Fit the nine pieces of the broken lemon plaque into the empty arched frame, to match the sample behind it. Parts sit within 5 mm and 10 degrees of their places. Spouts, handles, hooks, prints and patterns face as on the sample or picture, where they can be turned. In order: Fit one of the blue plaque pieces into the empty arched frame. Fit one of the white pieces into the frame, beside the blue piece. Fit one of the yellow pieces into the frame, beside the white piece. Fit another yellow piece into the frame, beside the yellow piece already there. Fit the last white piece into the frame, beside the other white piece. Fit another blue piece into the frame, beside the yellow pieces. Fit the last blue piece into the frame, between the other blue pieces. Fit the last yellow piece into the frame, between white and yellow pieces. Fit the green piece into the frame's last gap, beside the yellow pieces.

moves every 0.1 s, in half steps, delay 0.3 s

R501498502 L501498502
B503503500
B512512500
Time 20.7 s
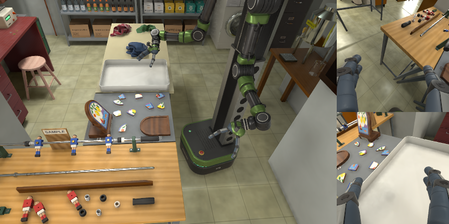C544 R466727615444560443432506573126t500425646i512574647m488574647e565675633 L581728421440565453429483568126t500575645i512426647m488426647e617676519

R502500499 B523523500
L499506491 B533533500
B538538500
B539539500
B535535500
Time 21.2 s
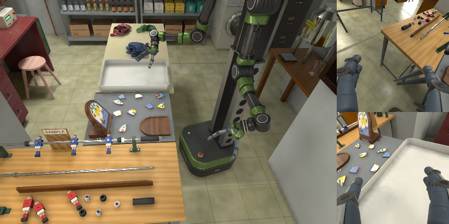C544 R462727605444559443432506573126t500425646i512574647m488574647e560675623 L576727412440565453429483568126t500575645i512426647m488426647e612676508

B528528500
B517517500
hold
hold
hold
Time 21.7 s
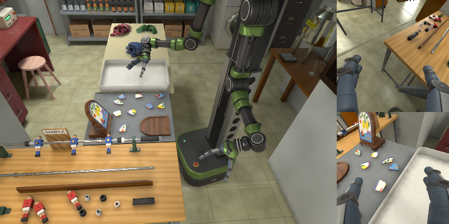C544 R450728581444561443432506573126t500425646i512574647m488574647e550675601 L565729388440566454429483568126t500575645i512426647m488426647e602676487

hold
hold
hold
hold
hold
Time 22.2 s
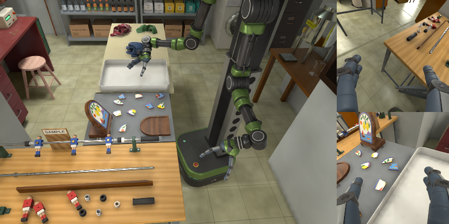C544 R451727584444560443432506573126t500425646i512574647m488574647e550675602 L566727391440565453429483568126t500575645i512426647m488426647e602676487

hold
hold
hold
L500500500
hold
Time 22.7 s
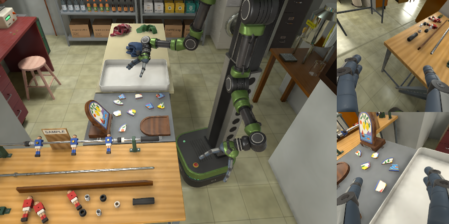C544 R451727583444560443432506573126t500425646i512574647m488574647e550675601 L566728390440565453429483568126t500575645i512426647m488426647e602676487

R502500496502500499500t500506500i500494500m500494500 L502498499
R509500489506500495500t500512500i500488500m500488500 L504494495498500501500
R518502477513500491500t500511500i500489500m500489500 L506486491496500501500
R531506461522500486500t500511499i500490499m500490499 L506476481493500500500
R543514447529500482500t500511499i500489499m500489499 L505466469492500499500
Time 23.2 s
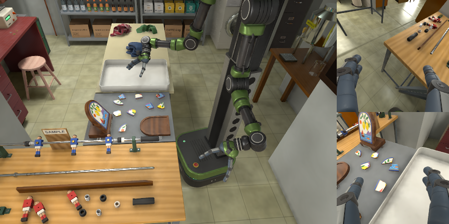C544 R451728582445561444432506573118t500431646i512567647m488567647e550675601 L565728389440565453429483568126t500575645i512426647m488426647e602676487

R555522436534500478500t500511500i500489500m500489500 L507456458489500498500
R565530433534500475500t500512500i500488500m500488500 L506446451484500499500
R572538436534500475500t500512500i500487500m500487500 L507434445480500497500
R577546442534498475500t500512500i500488500m500488500 L508424440478500496500
R581552451530496473500t500502500i500498500m500498500 L509414437476500498500
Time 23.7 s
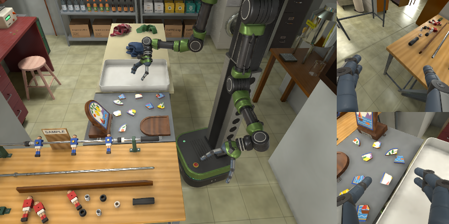C544 R460732572454578458432500574083t500449646i512550647m488550647e558676597 L566721383441562449429488569126t500575645i512426647m488426647e602676484

R583558462527496473500t500511499i500492500m500492500 L509406434474500499500
R585562471528496470500t500505500i500496500m500496500 L509398434473500497500
R584566479528496467500t500511499i500491499m500491499 L509392434473500497500
R581568489529496464500t500499500i500499500m500499500 L509388437470500497500
R576568499529496464500 L508384440470500497500
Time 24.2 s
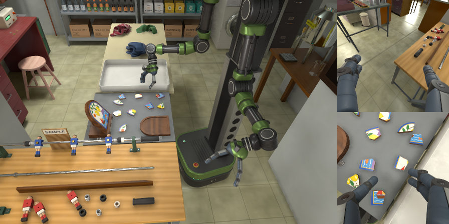C544 R476743562471593476431497572056t500463645i512537647m488537647e565676596 L568703369442554439428501570126t500575645i512426647m488426647e603675476

R568564505527496466500 L509380444469500498500
R559558509523498471500 L508378450470500497500
R544548513518498480500 L509378454472500498500
R531536512511498487500 L508380460472500498500
R517522510 L507384465472500498500
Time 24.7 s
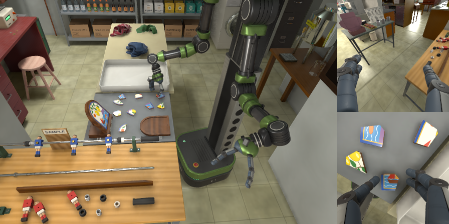C544 R492757561494600495428499570056t500463645i512536647m488536647e563676596 L569679356443542429429518568126t500575645i512426647m488426647e604673466

R509510506502500496500 L505388469472500498500
R502502503 L504394475473500497500
L503402480476500498500
L502410486479500498500
L503420490482500498500
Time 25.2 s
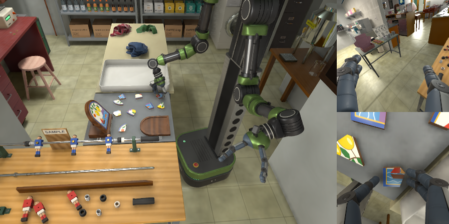C544 R496762563500600500428500569056t500463645i512536647m488536647e561676595 L571656348444529423429532563126t500575645i512426647m488426647e606670458

L504432495484500499500
L503446498487500499500
L502460499490500500500
L501472502
L501484502
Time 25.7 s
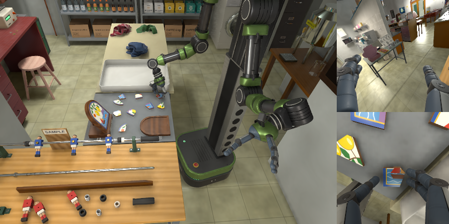C544 R496762563501600501428500569056t500463645i512536647m488536647e561676595 L571640345444520420430541559126t500575645i512426647m488426647e606667452

hold
hold
hold
hold
hold
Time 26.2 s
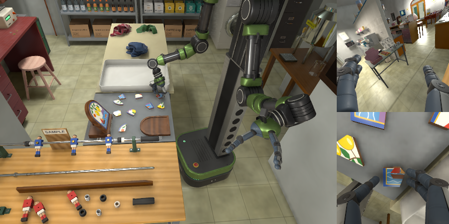C544 R496762563501600500428500569056t500463645i512536647m488536647e561676595 L571636344444518419430542558126t500575645i512426647m488426647e606667451

R502500503 L502496506
R504500505 L503496508
hold
R501498504 L504496505
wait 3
R501510502
R501518502
R501522502
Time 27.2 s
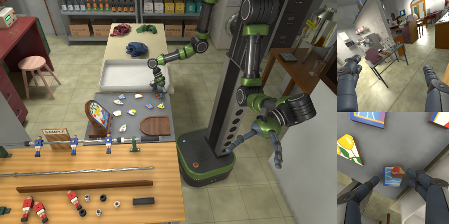C544 R496762563501600500428500569056t500463645i512536647m488536647e561676595 L571636345444518419430542558126t500575645i512426647m488426647e606667451

R500520500
hold
R501506502
hold
hold
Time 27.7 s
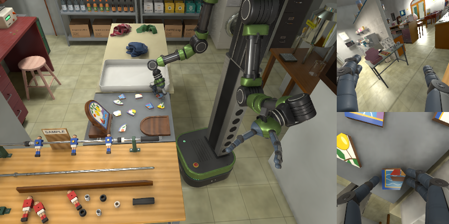C544 R496766563501600501428500569056t500463645i512536647m488536647e560676595 L571636345444518419430542558126t500575645i512426647m488426647e606667451

Rt500504500i500496500m500496500
Rt500505500i500495500m500495500
Ri500495500m500495500
Rt500505500i500495500m500495500
Rt500501500i500499500m500499500
Rt500504499i500497499m500497499
Rt500506499i500495499m500496499
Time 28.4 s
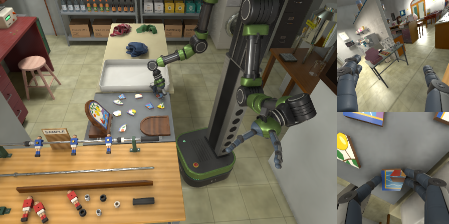C544 R496766563501600500428500569045t500468645i512531646m488530646e560676595 L571636345444518419430542558126t500575645i512426647m488426647e606667451

hold
R501496502t500506499i500495499m500495499
R500484497t500506499
R502470486500500503500
R506458456494506509500t500506499i500495499
R510452426487512519500t500504500i500496500m500496500
R514456401476518528500t500497501i500502501m500502501
R515466398471518531500
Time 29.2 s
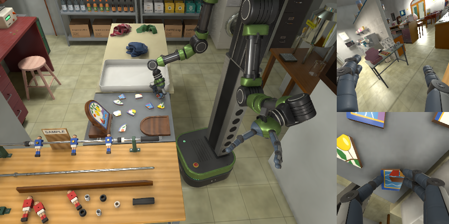C544 R496763562500600500428500570036t500474644i512527646m488526646e562676595 L571636345444518419430542558126t500575645i512426647m488426647e606667451

R512480427475514523500t500496501
hold
hold
hold
hold
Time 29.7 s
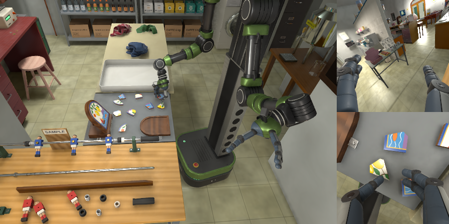C544 R498756544483598487436499577039t500471645i512528646m488527646e572676599 L571636345444518419430542558126t500575645i512426647m488426647e606667451

hold
hold
R502484503t500492500i500508500m500508500
R500466507500500503500m500509500
R503438518492498513500m500507500
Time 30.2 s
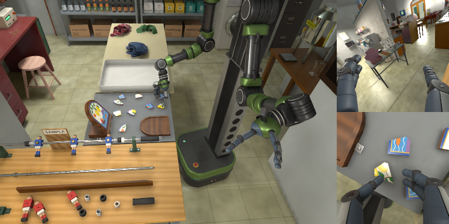C544 R498756543481597485437500577039t500471645i512528646m488528646e572676599 L571636345444518419430542558126t500575645i512426647m488426647e606667451

R504416529484498526500t500497500
R506406545477496539500
R506406560477496546500
R506416577484492539500
R505430585491490529500
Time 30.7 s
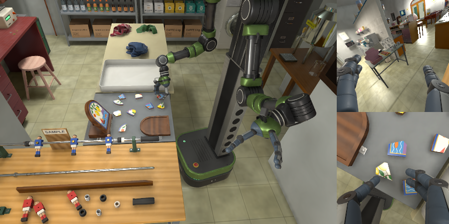C544 R498745545473594480436498577055t500463645i512535646m488536646e582675603 L571636345444518419430542558126t500575645i512426647m488426647e606667451

R500458572493492517500
R499484550494494512500
R500500527
hold
R502502506
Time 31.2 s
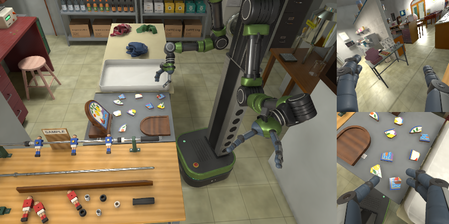C544 R498731559455583469433492574056t500463645i512535646m488536646e596671599 L572636345444518419430542558126t500575645i512426647m488426647e606667451

hold
hold
hold
R500502503 L500502503
R500514503e499514498 L500512503e500514500
